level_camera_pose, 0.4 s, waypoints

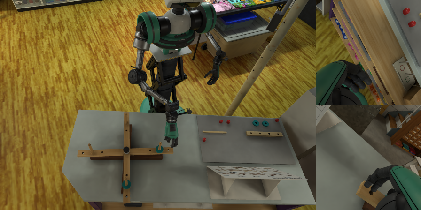R 174 1109 561, 0 100 1, 9 1 -100, 60, tips 15 9 125, 24 84 125, 6 84 126, -10 40 66, -21 39 60. L 473 1131 1089, -77 41 -49, -61 -70 37, 52, tips 15 -13 124, 21 -80 125, 4 -81 125, -12 -80 121, -27 -83 110. Base. Camera 2077, 6 80 59, 100 -8 0
R543777390500600501509501400060t500500500i500500500m500500500r500500500l500500500 L618783522423541451439430537052t500500500i500500500m500500500r500500500l500500500 B500500500

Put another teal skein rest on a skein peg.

R543777390500600501509501400061 Lt500501500m500499500l500501500 B502503506
